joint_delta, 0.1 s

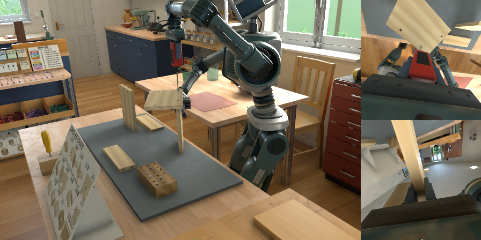R joints 56 44 -93 104 5 30 50, 376 25 190, 1 100 -1, -100 1 1, 18. L joints 136 16 -104 92 -47 89 97, 377 14 453, 1 0 -100, 43 -90 0, 42. Torso joints 441. Base. Camera 333 1534 737, 3 -93 -37, -100 -1 -5

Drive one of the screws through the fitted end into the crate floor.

R508499495500497497506482 L486500492515488481495490 T499 B500500500
